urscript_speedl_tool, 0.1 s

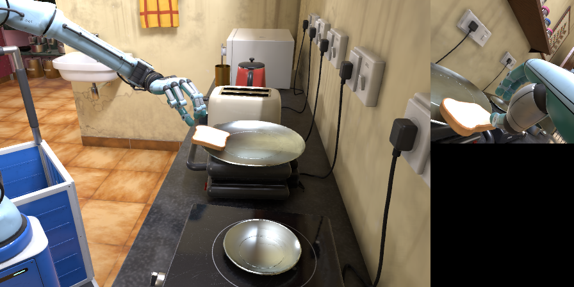R -60 357 900, 47 73 -50, 50 -69 -53, 35, tips 18 29 148, 28 82 149, 7 82 149, -12 47 79, -25 47 71. Camera 1362, 0 44 90, 100 0 0

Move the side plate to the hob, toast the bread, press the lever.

speedl(in_tool([-0.006, -0.006, -0.001, 0.00, 0.00, 0.00]), a=5)
rq_move(177)
set_thumb([0.000, 0.000, 0.000])
set_index([0.000, 0.000, 0.000])
set_middle([0.000, 0.000, 0.000])
set_ring([0.000, 0.000, 0.000])
set_little([0.000, 0.000, 0.000])
